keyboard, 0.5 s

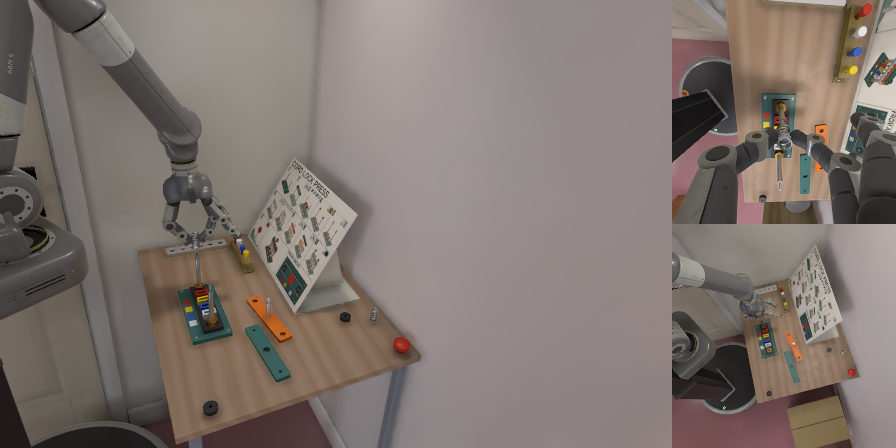R -313 570 975, 6 100 2, 89 -6 44, 15, tips 0 -20 175, 30 95 176, 0 18 177, -30 103 173. Base. Camera 1543, 4 46 89, 100 -9 0

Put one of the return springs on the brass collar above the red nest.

> d1 f4 s1 x14
